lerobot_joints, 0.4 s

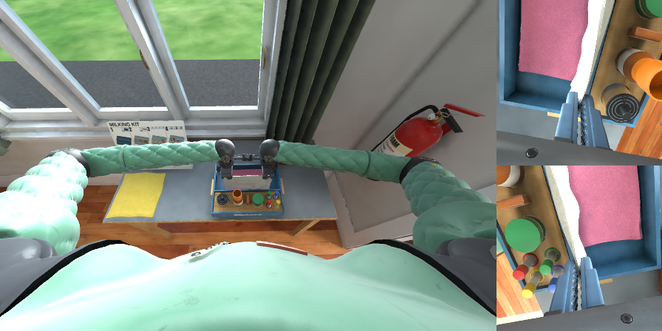R joints 48 41 -82 121 53 -88 -12, 530 -86 174, 0 1 -100, 100 1 0, 6. L joints 53 42 -88 122 54 -86 -9, 529 94 176, -1 0 -100, -100 -1 1, 6. Torso joints 885. Base. Head 0 57. Camera 133 0 900, 53 0 -85, 0 -100 0
{"right_j1.pos": 48.2, "right_j2.pos": 41.1, "right_j3.pos": -82.5, "right_j4.pos": 121.5, "right_j5.pos": 52.7, "right_j6.pos": -88.2, "right_j7.pos": -11.8, "right_grip.pos": 5, "left_j1.pos": 52.7, "left_j2.pos": 42.1, "left_j3.pos": -87.5, "left_j4.pos": 121.9, "left_j5.pos": 54.4, "left_j6.pos": -85.7, "left_j7.pos": -9.0, "left_grip.pos": 5, "t1.pos": 885.4, "forward.pos": 0.0, "left.pos": 0.0, "turn_left.pos": 0.0, "pan.pos": -0.1, "tilt.pos": 57.2}

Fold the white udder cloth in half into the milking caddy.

{"right_j1.pos": 47.0, "right_j2.pos": 40.6, "right_j3.pos": -83.3, "right_j4.pos": 119.2, "right_j5.pos": 51.0, "right_j6.pos": -86.4, "right_j7.pos": -12.7, "right_grip.pos": 6, "left_j1.pos": 52.0, "left_j2.pos": 41.7, "left_j3.pos": -88.9, "left_j4.pos": 119.8, "left_j5.pos": 53.0, "left_j6.pos": -83.6, "left_j7.pos": -9.6, "left_grip.pos": 6, "t1.pos": 886.5, "forward.pos": 0.0, "left.pos": 0.0, "turn_left.pos": 0.0, "pan.pos": 0.0, "tilt.pos": 57.2}
